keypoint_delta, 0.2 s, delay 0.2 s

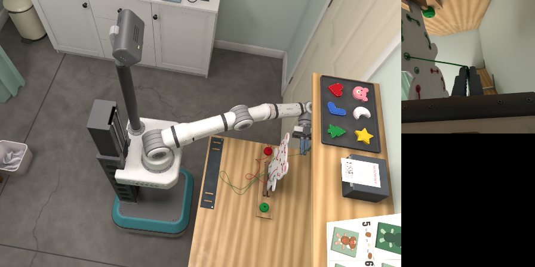R 582 1394 643, -17 17 -97, 98 -11 -19, 5. Base. Camera 1615, 6 89 46, 100 -7 0

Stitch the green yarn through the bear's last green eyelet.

R488505488505517503497482498 B500500500
